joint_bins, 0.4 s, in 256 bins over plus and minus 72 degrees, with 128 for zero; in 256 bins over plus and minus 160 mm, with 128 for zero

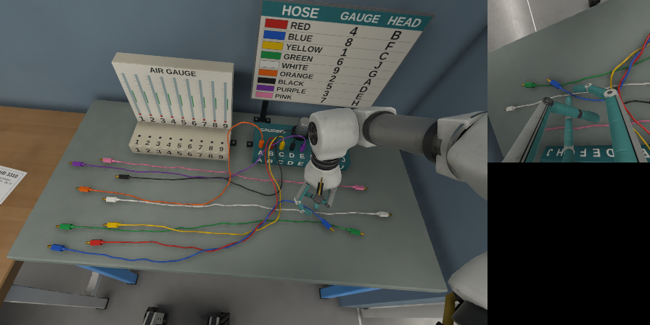R joints -45 145 6 88 -50 59 147, 505 -414 53, -18 -18 -97, 68 69 -26, 44, tips 0 53 154, 14 8 200, -13 8 200. Torso joints 334. Base. Camera 236 -191 692, 54 -1 -84, 7 -100 6

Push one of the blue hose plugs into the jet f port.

132 114 130 132 119 124 125 63 128 128 128 128 128 128 128 128 128 127 128 128 128
